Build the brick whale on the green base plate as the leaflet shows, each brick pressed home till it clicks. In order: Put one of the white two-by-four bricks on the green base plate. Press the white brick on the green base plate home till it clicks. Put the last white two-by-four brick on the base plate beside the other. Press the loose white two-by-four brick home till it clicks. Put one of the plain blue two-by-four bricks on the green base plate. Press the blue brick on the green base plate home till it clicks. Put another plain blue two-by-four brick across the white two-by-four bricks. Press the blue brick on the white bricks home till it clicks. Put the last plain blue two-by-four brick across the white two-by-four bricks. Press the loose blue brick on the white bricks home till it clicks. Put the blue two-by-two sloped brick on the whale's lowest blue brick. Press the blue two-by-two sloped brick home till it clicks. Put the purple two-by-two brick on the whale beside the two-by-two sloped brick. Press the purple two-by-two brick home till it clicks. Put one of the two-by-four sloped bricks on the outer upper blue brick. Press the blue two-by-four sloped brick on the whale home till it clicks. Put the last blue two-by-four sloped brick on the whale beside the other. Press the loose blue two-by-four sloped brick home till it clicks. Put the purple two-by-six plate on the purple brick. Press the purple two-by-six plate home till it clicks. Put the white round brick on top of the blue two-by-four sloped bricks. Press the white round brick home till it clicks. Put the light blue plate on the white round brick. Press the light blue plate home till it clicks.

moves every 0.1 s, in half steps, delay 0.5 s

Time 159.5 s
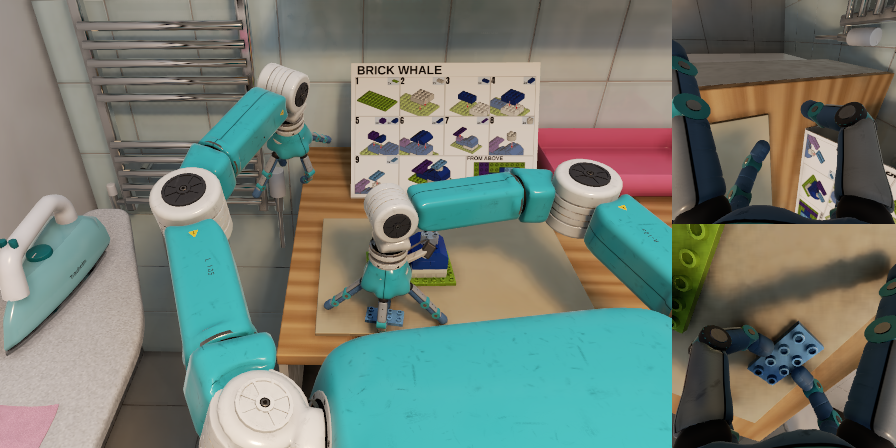C535 R518665413500600501481500402027t500479611i596500609m500519611r404500609e591610420 L477633484500593536430474567046t500530623i594500610m500471623r403500608e450601400

R503462501501502502500i496500503
R505436504505508504500i495500503r502500501
R512418514509520511500i497500502
R524412530513540518500i499500500
R534420545512558521500i499500500r503500502e564452503
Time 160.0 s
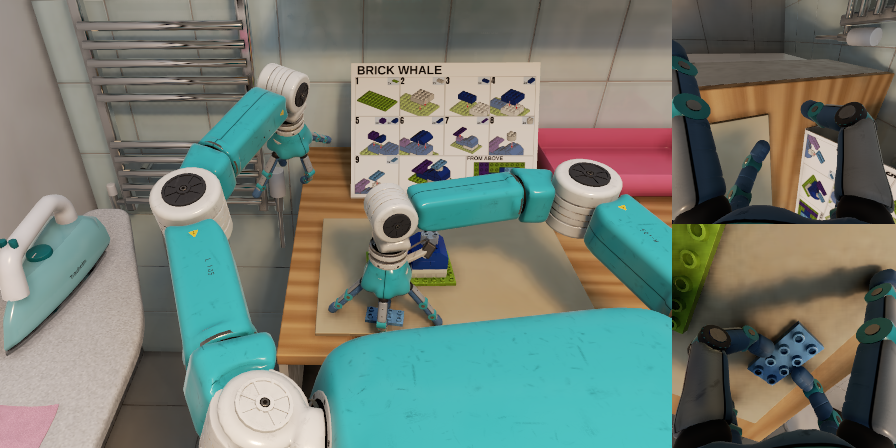C535 R518665413500600501481500402026t500479611i588500615m500519611r412500616e590610420 L477633484500593536430475567046t500530623i594500610m500471623r403500608e450601400

R541434553509568525500
R543456556504574523500i497500502
R543480561495576516500
R542496562486576508500
R542502562478576498500
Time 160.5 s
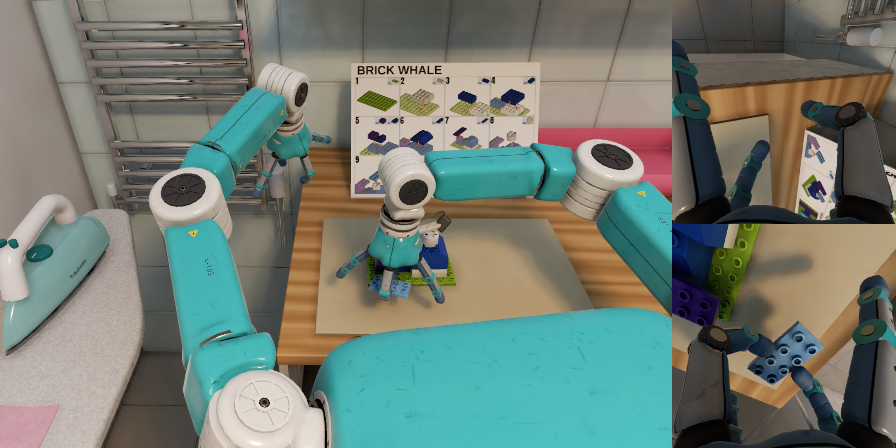C535 R521648417492599507465504406026t500479611i583500618m500519611r417500618e597601420 L477633484500593536430475567046t500530623i594500610m500471623r403500608e450601400

R540504558475572491500r499500499
R533508550474564487500e486500499
R525508536480548486500
R514504520489528488500i501500499r501500500
R507502508494512494500
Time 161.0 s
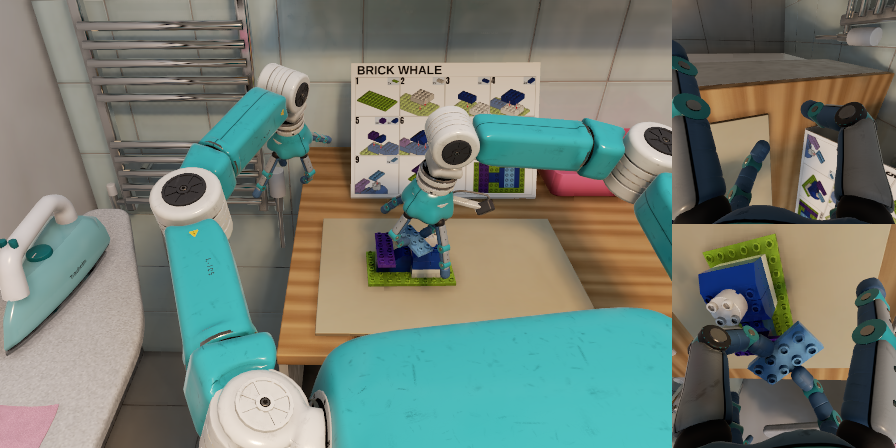C535 R533638435486598515410493456026t500479611i581500620m500519611r419500620e612597421 L477633484500593536430475567046t500530623i594500610m500471623r403500608e450601400

Rr503500501
Ri499500500
R499498498
hold
hold
